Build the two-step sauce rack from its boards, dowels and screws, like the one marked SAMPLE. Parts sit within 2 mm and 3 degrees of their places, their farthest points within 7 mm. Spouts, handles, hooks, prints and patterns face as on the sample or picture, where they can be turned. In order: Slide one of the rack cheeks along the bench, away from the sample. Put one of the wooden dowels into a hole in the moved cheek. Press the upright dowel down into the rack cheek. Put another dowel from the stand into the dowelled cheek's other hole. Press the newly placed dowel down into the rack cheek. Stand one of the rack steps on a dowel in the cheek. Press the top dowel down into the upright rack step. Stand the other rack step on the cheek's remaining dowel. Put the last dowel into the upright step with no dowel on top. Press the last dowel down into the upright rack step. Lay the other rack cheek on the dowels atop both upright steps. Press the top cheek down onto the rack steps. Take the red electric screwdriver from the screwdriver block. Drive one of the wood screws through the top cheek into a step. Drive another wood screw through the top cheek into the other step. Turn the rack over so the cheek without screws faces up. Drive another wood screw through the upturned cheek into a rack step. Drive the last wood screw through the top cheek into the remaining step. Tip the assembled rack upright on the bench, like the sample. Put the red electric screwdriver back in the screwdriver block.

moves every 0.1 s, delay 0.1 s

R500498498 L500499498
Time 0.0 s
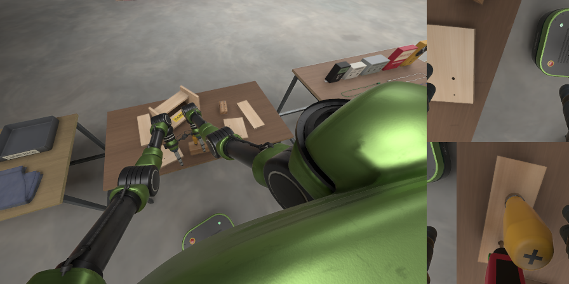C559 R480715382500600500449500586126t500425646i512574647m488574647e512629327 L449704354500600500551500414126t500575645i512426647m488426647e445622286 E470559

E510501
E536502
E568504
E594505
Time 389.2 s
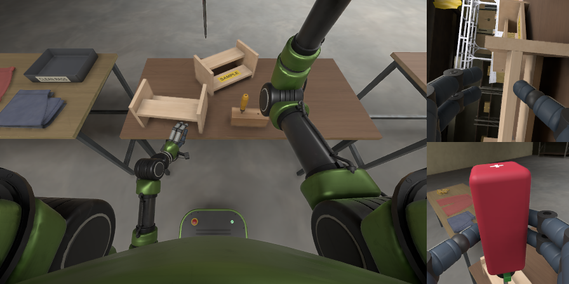C560 R499509347420515558559498581035t500478642i512529647m488529648e554586336 L471641347538497592501600503032t500525646i512476647m488476647e447650212 E500560

R514520505500508500500
R521532509500511500500
R528544513500515501500
R532552515499517501500
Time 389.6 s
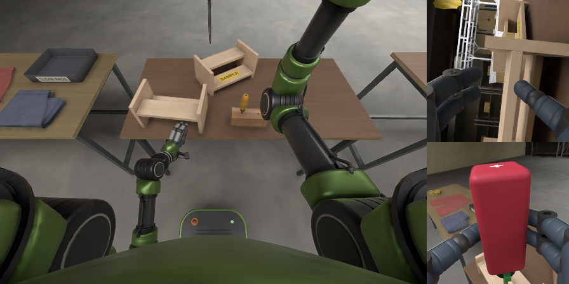C560 R505518350427515567567498574035t500478642i512529647m488529648e557595333 L471641347538497592501600503034t500526646i512475647m488475647e447650212 E500560

R535556516499518500500
R536558515499519500500
R536559515500519500500
R536560514500518500500
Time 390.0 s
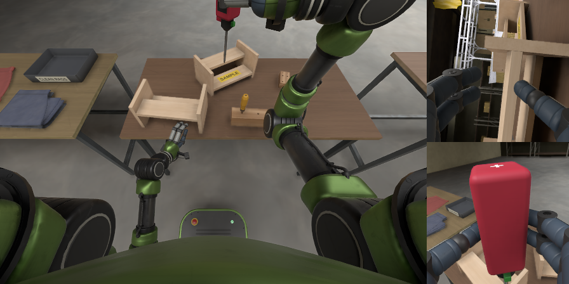C560 R514534355439515578579499561035t500478642i512530648m488530648e563613323 L471641347538497592501600503034t500526646i512475647m488475647e447650212 E500560

R536560514500517500500
R536560514499517500500
R536560514499517500500
R535560515499517499500
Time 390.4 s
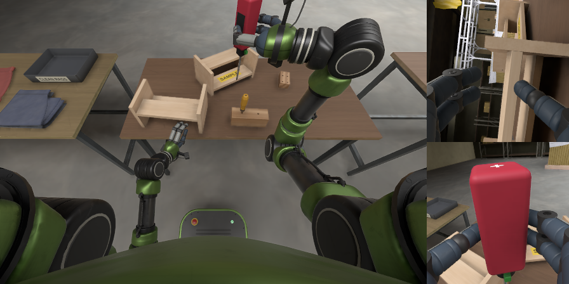C560 R526553361455515588589500545035t500478642i512530648m488530648e566632307 L471641347538497592501600503034t500526646i512475647m488475647e447650212 E500560

R535560515500518499500
R535560516500518499500
R536559516500519499500
R537559518500519499500
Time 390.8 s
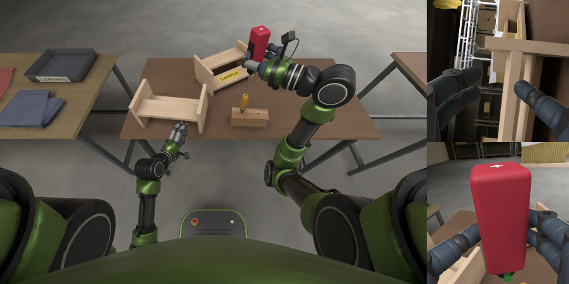C560 R539574367475516596597500525035t500478642i512530648m488530648e565645287 L471641347538497592501600503034t500526646i512475647m488475647e447650212 E500560

R537558520500520499500
R536557521501521499500
R536556523501522499500
R534554523501522499500
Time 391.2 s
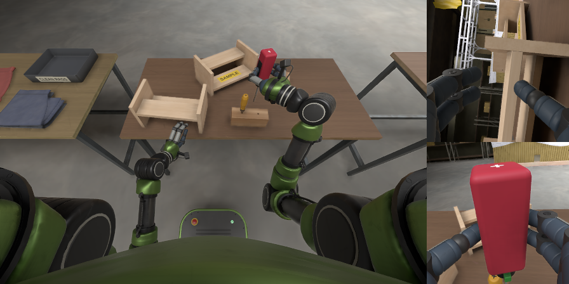C560 R550590373494515599600499507035t500478642i512530648m488530648e562652269 L471641347538497592501600503034t500526646i512475647m488475647e447650212 E500560

R529550521501520499500
R523546517500517500500
R516539511500512500500
R509531506
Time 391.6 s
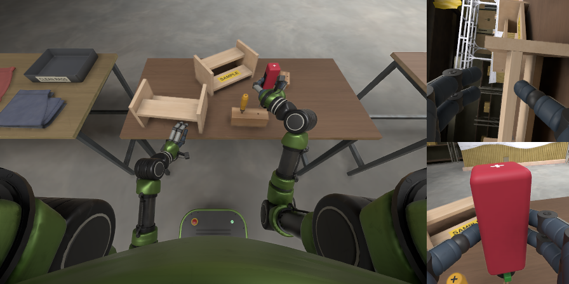C560 R560608381516515598599499484035t500478642i512530648m488530648e560655258 L471641347538497592501600503034t500526646i512475647m488475647e447650212 E500560

R504522502
R501514500
R500507499
R500503499
